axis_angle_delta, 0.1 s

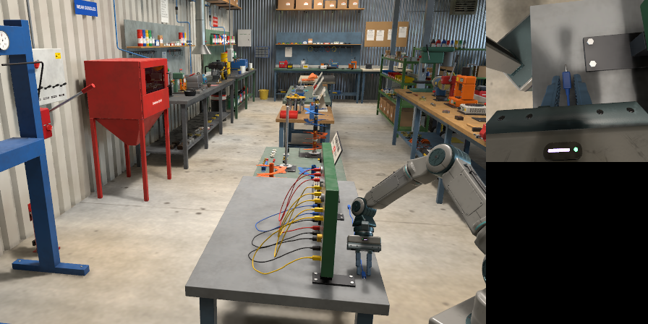R 38 -470 16, 37 44 -82, 77 -64 0, 22. Base. Camera 1038 425 773, -48 -83 -28, -86 50 0

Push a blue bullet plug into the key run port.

position: 0.0 0.0 -0.1; rotation: -0.19 0.98 0.03 0.4; gripper: 0.0
